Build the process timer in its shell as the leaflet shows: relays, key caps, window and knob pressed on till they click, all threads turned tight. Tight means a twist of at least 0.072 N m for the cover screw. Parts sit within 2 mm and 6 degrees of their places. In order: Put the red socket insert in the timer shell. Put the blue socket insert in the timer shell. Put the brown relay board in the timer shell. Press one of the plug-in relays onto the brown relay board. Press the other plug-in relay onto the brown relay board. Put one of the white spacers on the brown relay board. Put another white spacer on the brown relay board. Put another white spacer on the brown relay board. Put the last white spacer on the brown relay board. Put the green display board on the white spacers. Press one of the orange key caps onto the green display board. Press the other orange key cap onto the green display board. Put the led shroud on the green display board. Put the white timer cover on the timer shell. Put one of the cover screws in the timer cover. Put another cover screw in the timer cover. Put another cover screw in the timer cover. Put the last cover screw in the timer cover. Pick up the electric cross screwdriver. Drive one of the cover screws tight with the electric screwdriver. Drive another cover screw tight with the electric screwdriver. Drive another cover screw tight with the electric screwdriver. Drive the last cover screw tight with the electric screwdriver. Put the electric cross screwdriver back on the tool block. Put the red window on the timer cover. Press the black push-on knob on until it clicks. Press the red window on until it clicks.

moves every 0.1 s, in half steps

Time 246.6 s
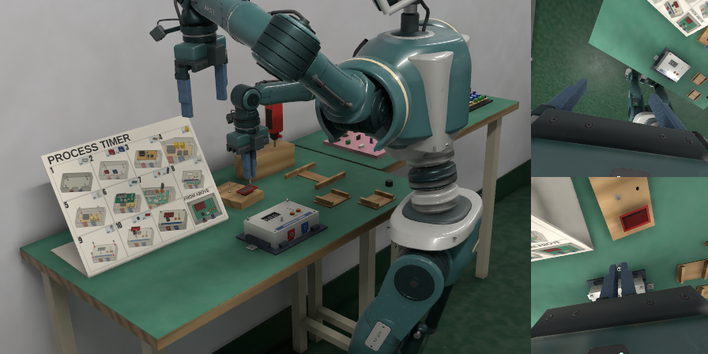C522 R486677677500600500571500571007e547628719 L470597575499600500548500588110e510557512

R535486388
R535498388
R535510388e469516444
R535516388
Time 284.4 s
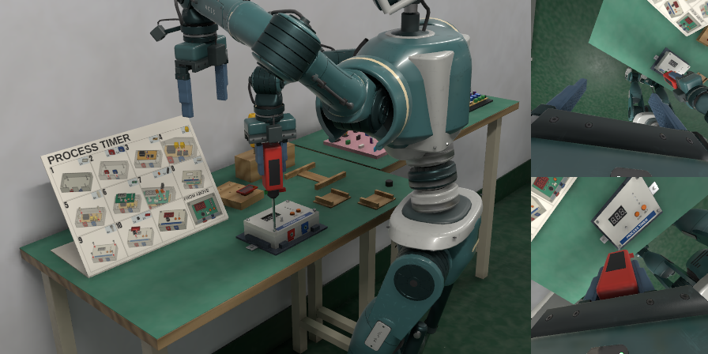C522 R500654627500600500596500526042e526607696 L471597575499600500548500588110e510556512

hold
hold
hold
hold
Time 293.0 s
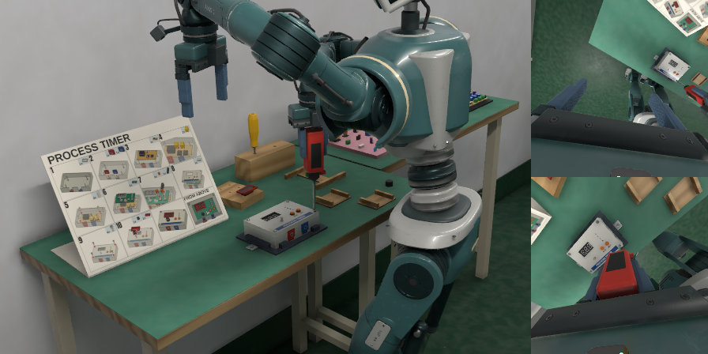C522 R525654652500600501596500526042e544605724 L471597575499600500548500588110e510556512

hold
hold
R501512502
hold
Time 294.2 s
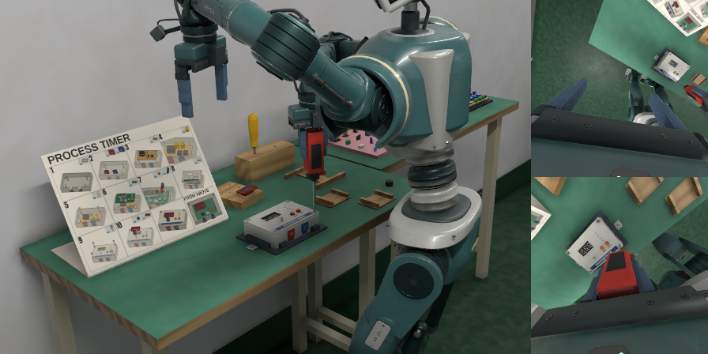C522 R525654652500600501596500529042e544606724 L471597575499600500548500588110e510556512

hold
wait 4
R499510503500500500500
R499506503500494500500
R501502502
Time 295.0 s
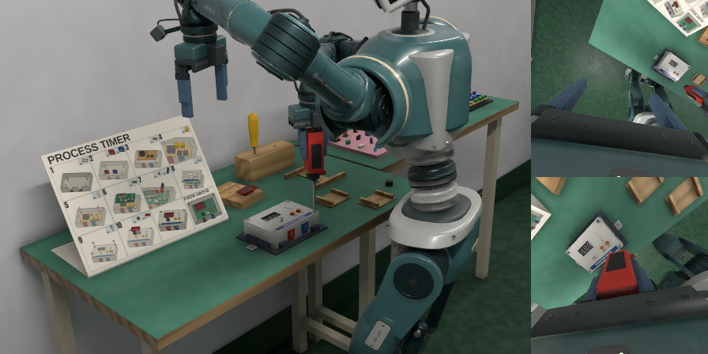C522 R525654652500600500595500530042e544606724 L470597575499600500548500588110e510556512

R500494500
R500488500
R500482500
R500486500
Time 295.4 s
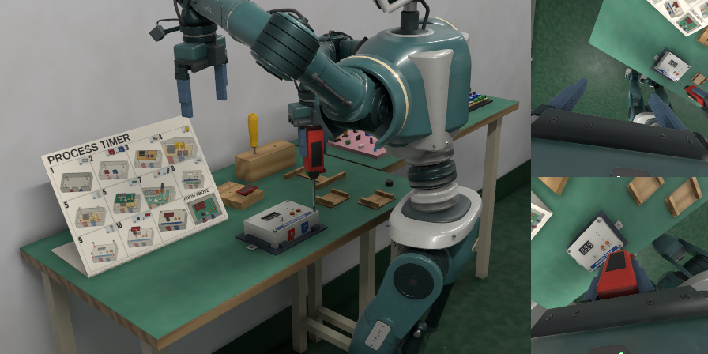C522 R526652652500600501595500531042e544605724 L470597575499600500548500588110e510556512

R500494500
R500498500
hold
R499498503
R497498511500502500500
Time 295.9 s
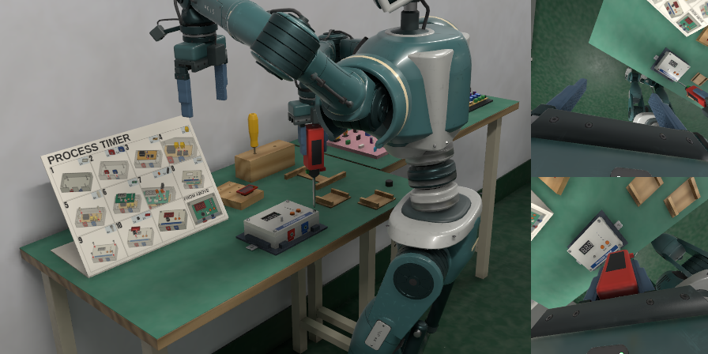C522 R525652652500600501595500531042e544604724 L470597575499600500548500588110e510556512

R494496525500506500500
R490494548500514500500
R485492572500522500500
R479490592500528500500
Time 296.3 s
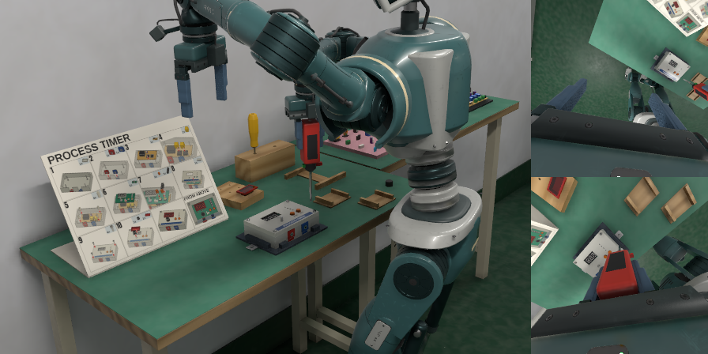C522 R523651662500600501598500521042e552604731 L470597575499600500548500588110e510556512

R475488606500530500500
R475486613500532500500
R474486616502534499500
R473488614502534499500
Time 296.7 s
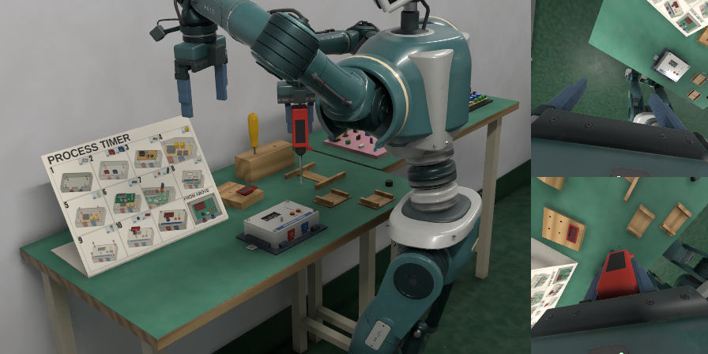C522 R518648687500600500600500497042e569602740 L470597575499600500548500588110e510556512

R473488614501532502500
R473488614501532502500
R473488614500534500500
R473486614500534500500
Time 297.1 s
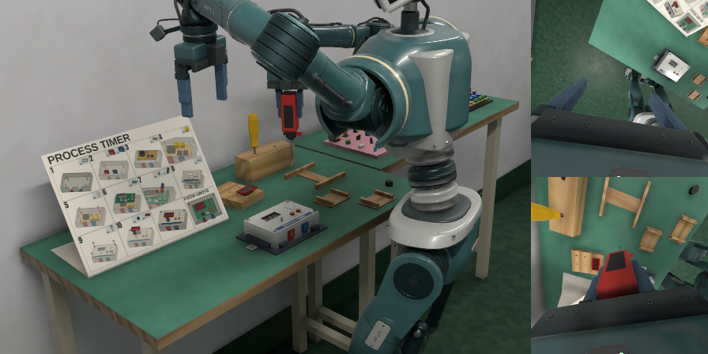C522 R513646712500600500596499472042e579601744 L470597575499600500548500588110e510556512

R473486614503532501500
R473486614503532501500
R473488614501534502500
R472488613501534502500e485488498
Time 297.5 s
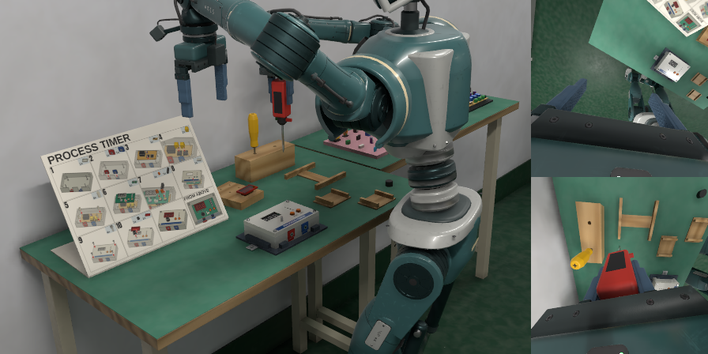C522 R507644737500600500586500449042e581600744 L470597575499600500548500588110e510556512

R471488611502532499500e474484495
R474492600502528499500
R479498581503524501500
R486508550503516501500
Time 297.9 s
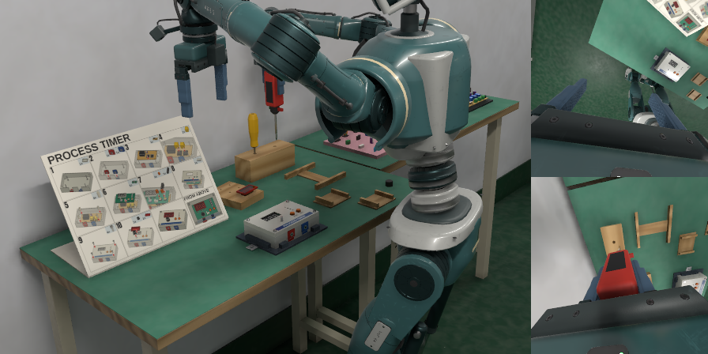C522 R503643759501600500573499431042e575598743 L470597575499600500548500588110e510556512

R492514521501510502500
R496510505
hold
hold
hold
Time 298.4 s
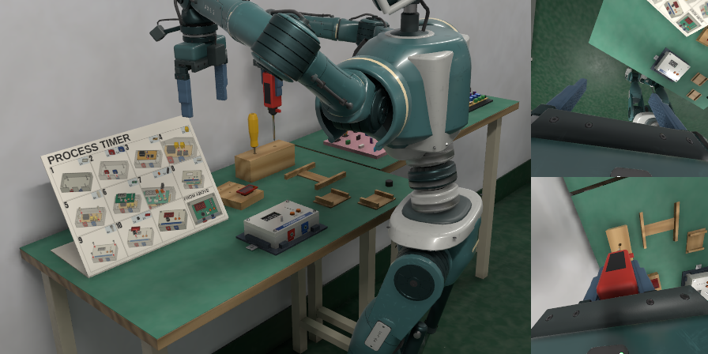C522 R502645762500600500570500428042e573599742 L470597575499600500548500588110e510556512

hold
R498498497
hold
hold
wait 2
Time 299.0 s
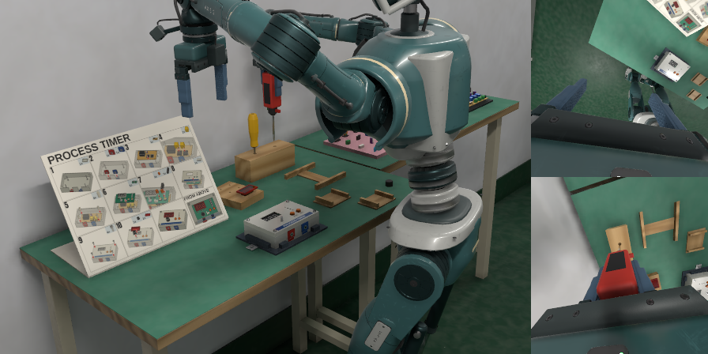C522 R502645762500600500570500428042e573599742 L470597575499600500548500588110e510556512

R500502500
R500508500
R500514500
R499520498
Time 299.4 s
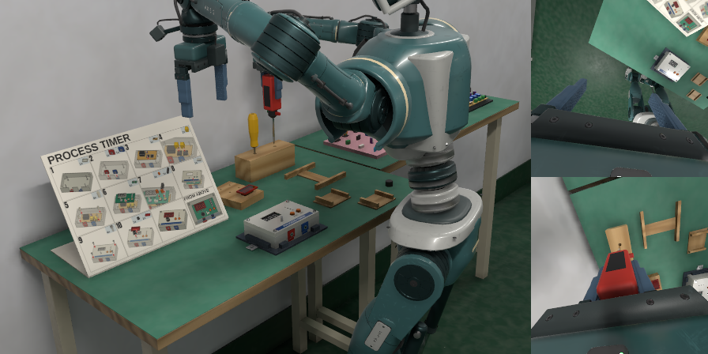C522 R502648762500600500570500428042e573600742 L470597575499600500548500588110e510556512

R499530498
R500538500
R502544499
R500540500
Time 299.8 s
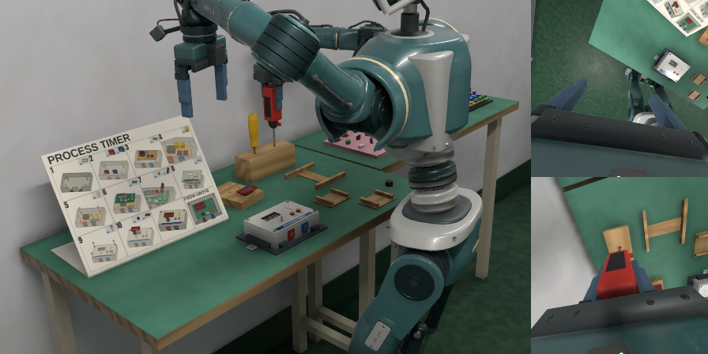C522 R502657762501600500570500428042e574603742 L470597575499600500548500588110e510556512

R499532498
R499528498
R499524498
R497516499
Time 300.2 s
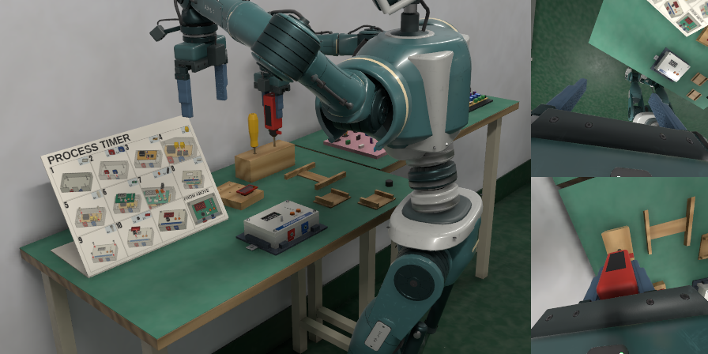C522 R502663762501600501570500428042e574606742 L470597575499600500548500588110e510556512

R497510499
R499506498
hold
hold
hold
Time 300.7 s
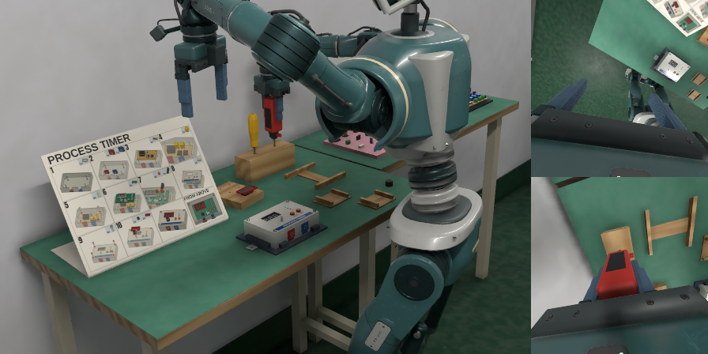C522 R502664762501600501570500428042e573607742 L470597575499600500548500588110e510556512

R497498499498500501514
hold
R500500500
hold
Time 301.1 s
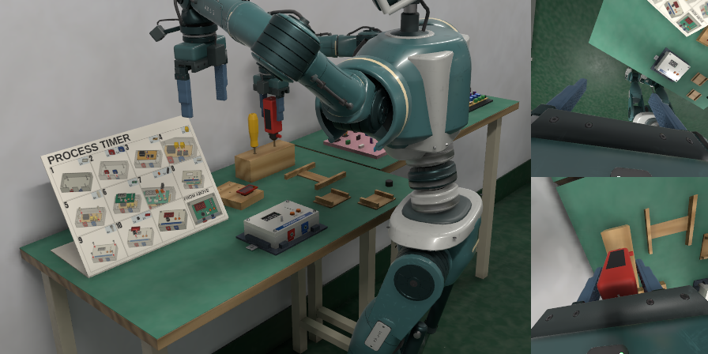C522 R501664761500600500570500428056e573607742 L470597575499600500548500588110e510556512

R503502501
hold
R500494500
R500486500
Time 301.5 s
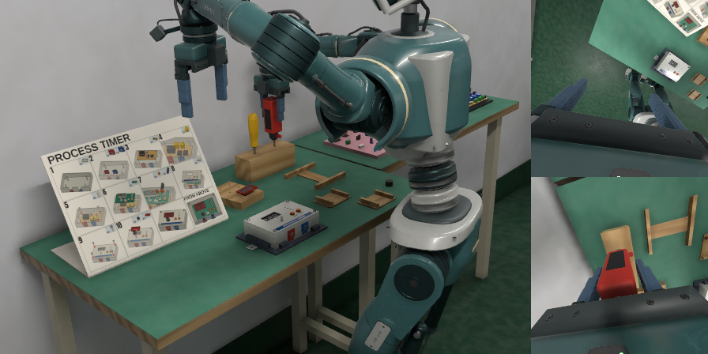C522 R502664762500600500570500428056e573607742 L470597575499600500548500588110e510556512

R500468500
R501446502
R501434502
R500432500
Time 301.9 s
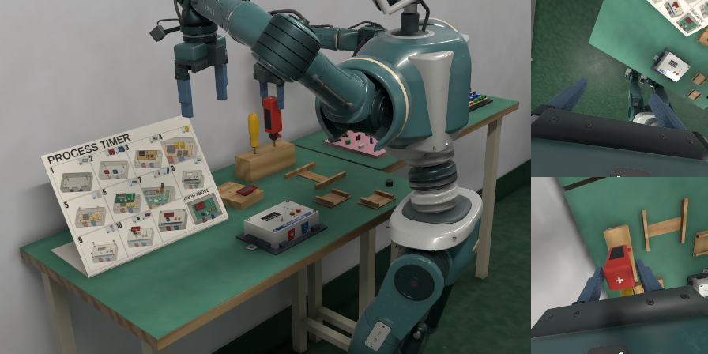C522 R502653762500600500570500428056e573603742 L470597575499600500548500588110e510556512

R500442500
R500460500
R500478500
hold
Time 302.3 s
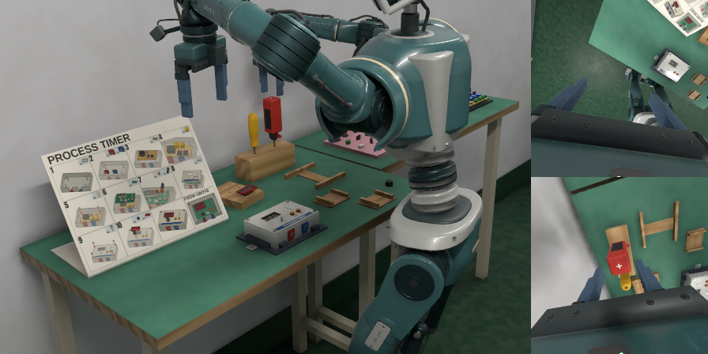C522 R502644762500600500570500428056e573600742 L470597575499600500548500588110e510556512

hold
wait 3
R501502502
hold
hold
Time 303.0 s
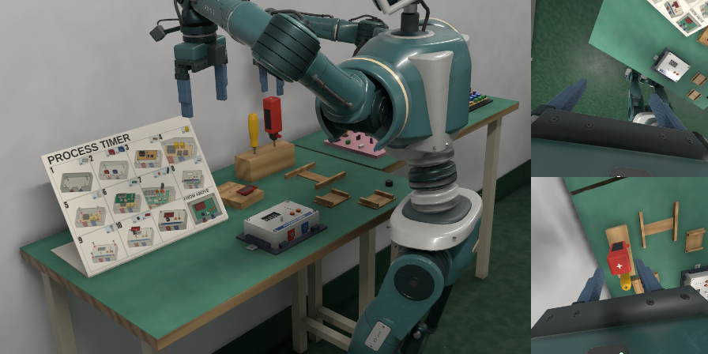C522 R502644762500600500570500428056e573600742 L470597575499600500548500588110e510556512

hold
R497498490500494500518
R493498476500486500500
R485496453501472502500e496494500
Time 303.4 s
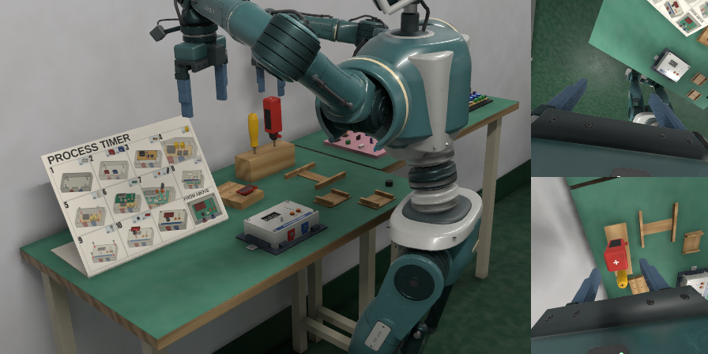C522 R501644758500600500575500434073e573600742 L470597575499600500548500588110e510556512

R479494431501458502500e492492498
R471492410500446500500
R467498396500438500500
R465516392500436500500
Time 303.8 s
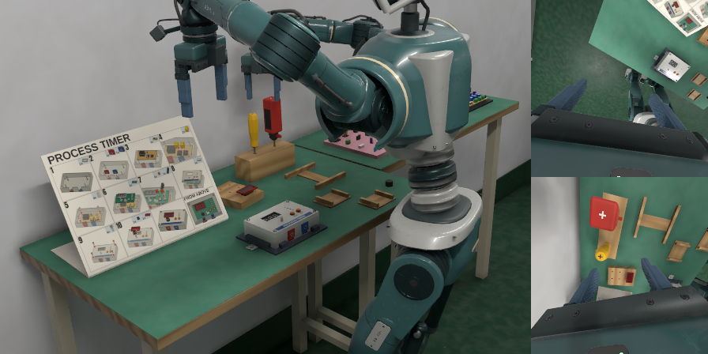C522 R494643738499600501595501470074e569600741 L470597575499600500548500588110e510556512

R467536396500434500500
R470560408499434498500
R474576418497434499500e467530480
R476586426498434501500e469534479
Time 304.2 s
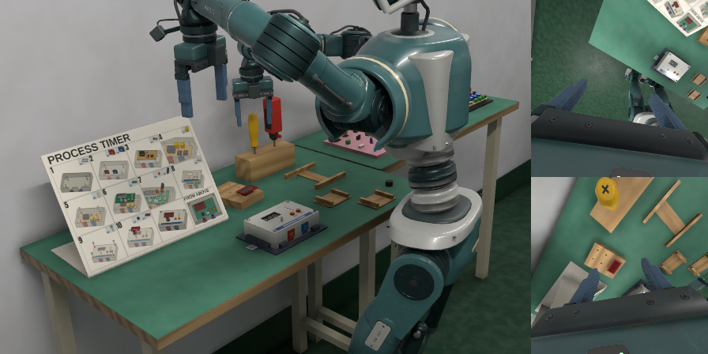C522 R488657719500600500598500520074e561605737 L470597575499600500548500588110e510556512

R478590429501434502500e469538476
R478590429500436500500e466538471
R478588434498436501500e464540468
R481582446498444501500e473534472
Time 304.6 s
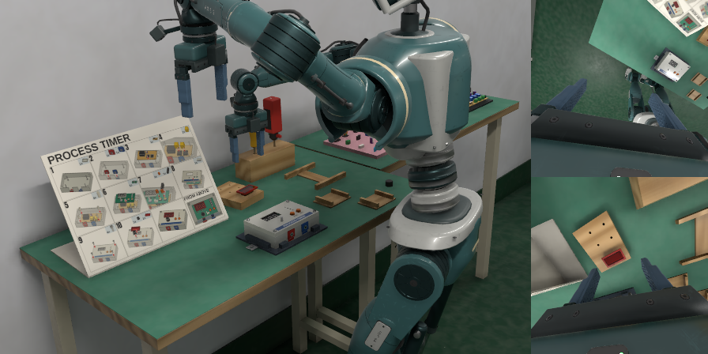C522 R483677704500600500577500564074e553613730 L470597575499600500548500588110e510556512

R488572461500454500500
R493552481501468502500
R499532494500480500500
R500514500498490501500
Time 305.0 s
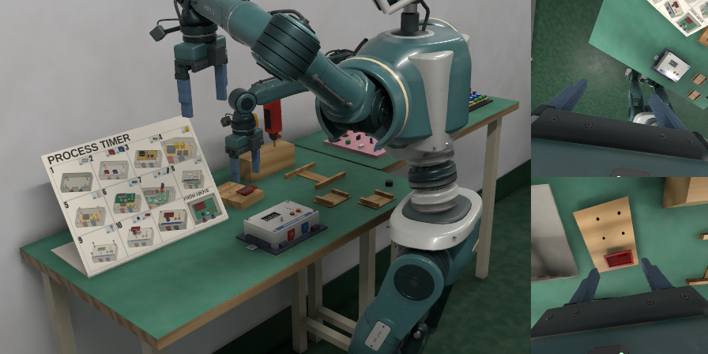C522 R481687700500600500561500579074e550618726 L470597575499600500548500588110e510556512

hold
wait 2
R500500500
hold
R500504500
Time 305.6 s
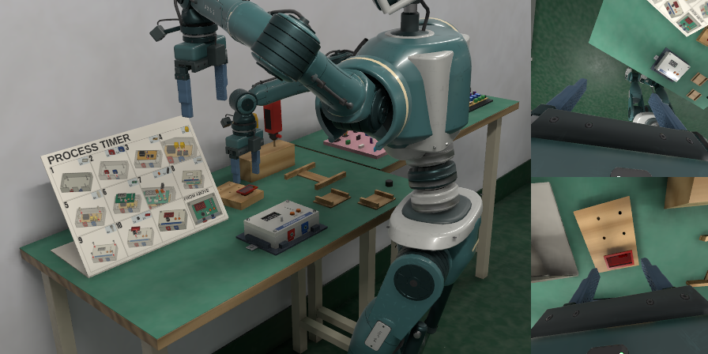C522 R481687700499600499561501579074e551619727 L470597575499600500548500588110e510556512

R499512498
R499522498502502499500
R499534498
R500536500
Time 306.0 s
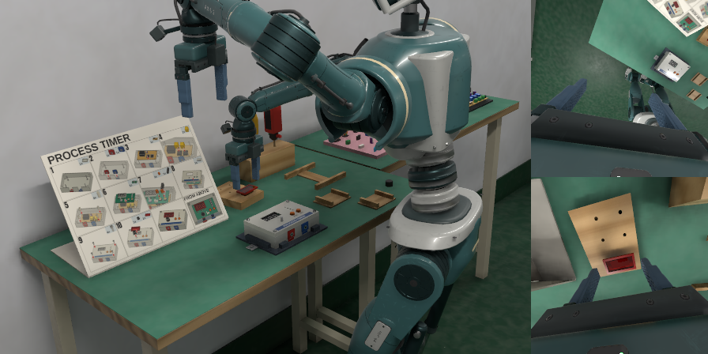C522 R481693700500600500562500579074e550621725 L470597575499600500548500588110e510556512

R500528500
R500514500
R500506500
R500502500
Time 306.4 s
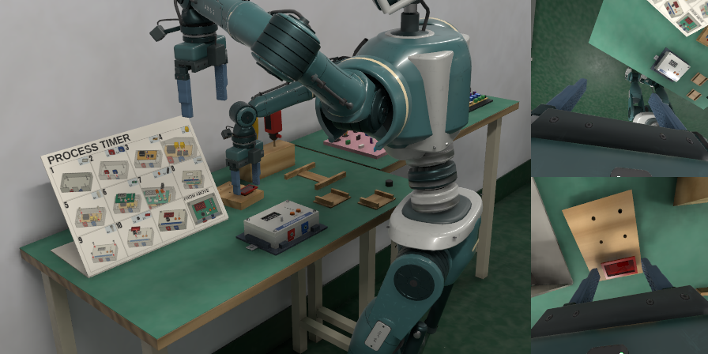C522 R481696700500600500562500579074e550623724 L470597575499600500548500588110e510556512

hold
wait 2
R500500500500500500460
R500500500500500500460
R500500500500500500460
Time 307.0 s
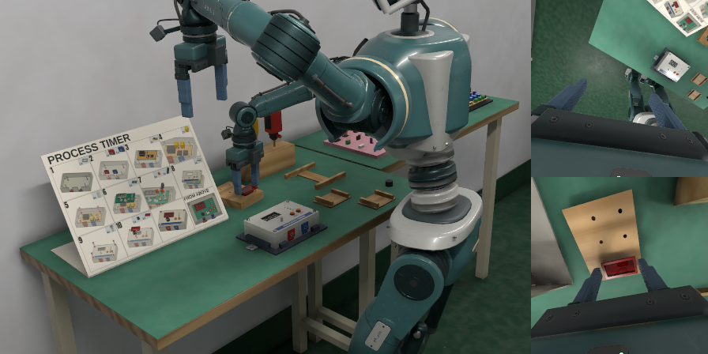C522 R481696700500600500562500579060e550623724 L470597575499600500548500588110e510556512

R500500500500500500460
R500500500500500500490
R500500500500500500490
R500500500500500500490
hold
R500498500
R500492500
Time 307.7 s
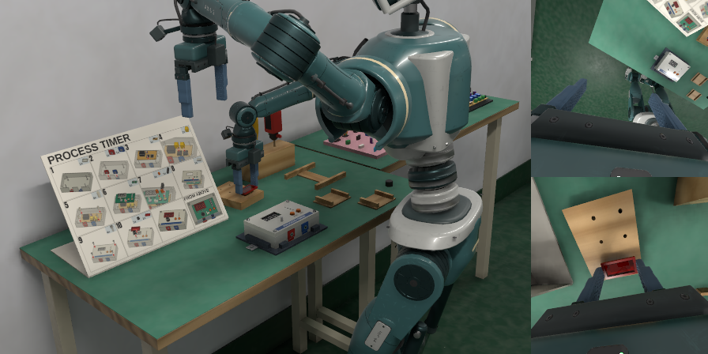C522 R481695700500600500562500579057e550623724 L470597575499600500548500588110e510556512

R501482497
R505470485500502500500
R512460465500504500500
R521464431500504500500
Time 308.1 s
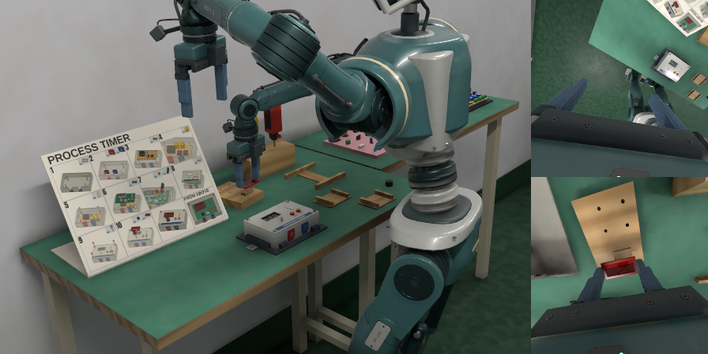C522 R483688694499600500563500577057e550621725 L470597575499600500548500588110e510556512

R531476401500506500500e484494489
R536486385500508500500
R538488381500508500500
R538490381499506498500
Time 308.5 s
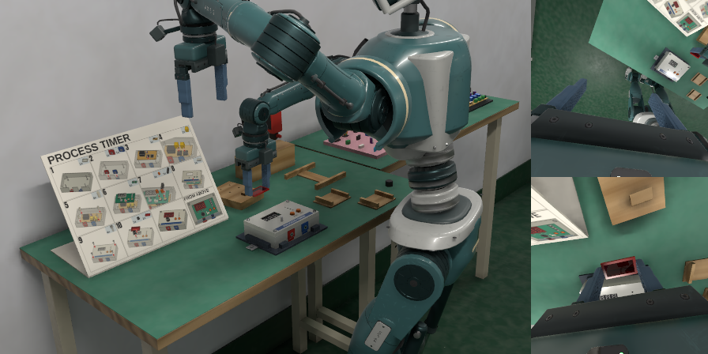C522 R491685669499600501567500574057e546621721 L470597575499600500548500588110e510556512

R537490384499506498500
R533500396500506500500
R528512415500506500500e473514456
R517522447500504500500
